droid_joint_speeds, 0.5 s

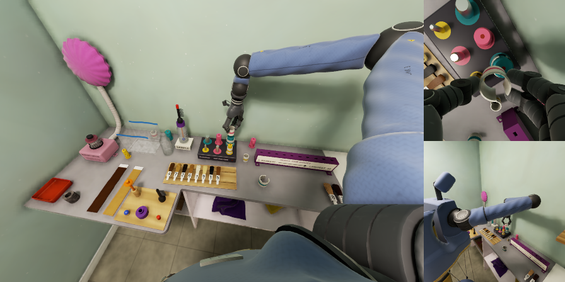R joints 113 54 -118 112 -72 5 -150, 727 -363 212, 9 3 -100, 44 -90 2, 34, tips 0 -30 176, 15 26 178, -15 27 178. Torso joints 816. Head -19 44. Camera 134 -36 755, 68 -23 -70, -33 -95 0

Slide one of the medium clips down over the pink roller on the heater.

[-0.12, -0.25, 0.01, -0.21, 0.11, 0.00, -0.10, 0.88, 0.000, 0.009, -0.004, 0.000, -0.008, -0.004, 0.000, -0.008, -0.004, 0.003, 0.00, 0.00]
